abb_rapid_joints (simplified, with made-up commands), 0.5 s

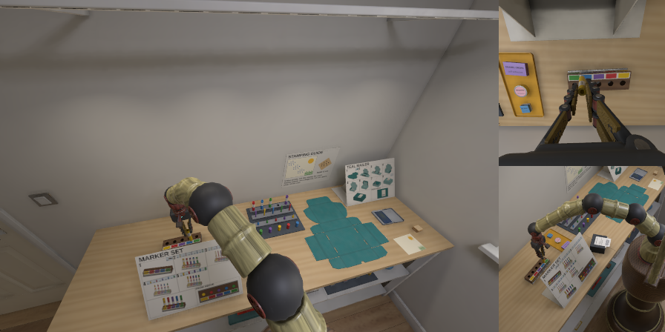R joints -22 44 20 66 -1 50 28, 705 272 153, 0 -1 -100, 10 100 -1, 15. Torso joints 360. Base. Camera 62 165 1015, 75 -28 -60, -35 -94 0
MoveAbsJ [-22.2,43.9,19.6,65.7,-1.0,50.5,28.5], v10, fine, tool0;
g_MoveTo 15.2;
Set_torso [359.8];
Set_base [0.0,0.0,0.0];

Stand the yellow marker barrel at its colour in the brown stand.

MoveAbsJ [-28.6,58.7,12.0,48.5,-0.6,60.3,34.1], v300, fine, tool0;
g_MoveTo 0.0;
